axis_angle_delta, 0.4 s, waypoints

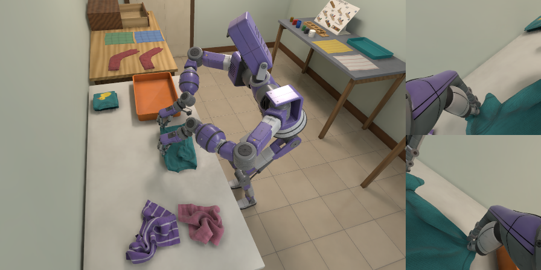R 599 -117 49, 27 0 -96, 96 0 27, 0, tips 14 40 125, 22 51 126, 4 50 125, -12 47 122. L 629 102 89, 26 -2 -97, -96 9 -26, 0, tips 14 -41 125, 23 -51 126, 4 -49 125, -12 -48 122. Base. Camera 714 931 1034, -23 -66 -71, -96 28 5

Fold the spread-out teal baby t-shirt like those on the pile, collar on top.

right position: -1.2 -0.1 0.2; rotation: 0.00 -1.00 0.00 6.7; thumb: 0.5 3.4 -1.7; index: -0.3 -2.2 -1.0; middle: 0.1 -0.9 -0.5; ring: 0.0 0.1 0.0
left position: -3.5 -0.1 0.2; rotation: -0.06 -0.85 0.52 8.3; thumb: 0.5 -3.7 -1.9; index: -0.5 2.3 -1.1; middle: 0.1 0.9 -0.6; ring: 0.0 -0.1 0.0
